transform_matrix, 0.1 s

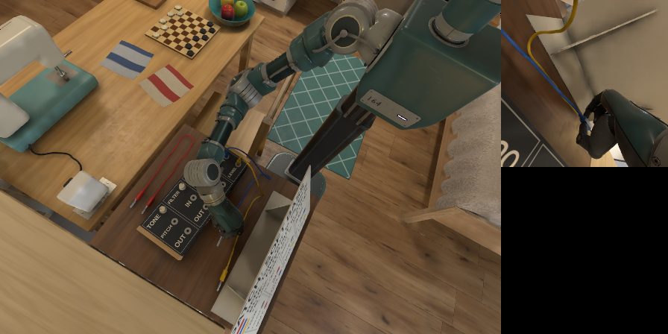R 537 -151 57, 51 14 -85, -15 99 7, 3, tips 17 34 107, 18 58 108, 6 45 62, -10 43 56, -22 42 51. Base. Camera 616 -125 796, -38 -10 -92, -55 83 13
matrix: -0.848 -0.147 0.510 0.537 -0.090 0.987 0.136 -0.151 -0.523 0.070 -0.850 0.057; gripper: 0.003; thumb: 0.017 0.034 0.107; index: 0.018 0.058 0.108; middle: 0.006 0.045 0.062; ring: -0.010 0.043 0.056; little: -0.022 0.042 0.051
base: 0.000 0.000 0.000

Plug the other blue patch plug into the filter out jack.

matrix: -0.902 -0.043 0.429 0.536 0.026 0.988 0.154 -0.155 -0.431 0.150 -0.890 0.070; gripper: 0.000; thumb: 0.018 0.040 0.104; index: 0.019 0.051 0.105; middle: 0.006 0.045 0.063; ring: -0.011 0.042 0.056; little: -0.021 0.041 0.051
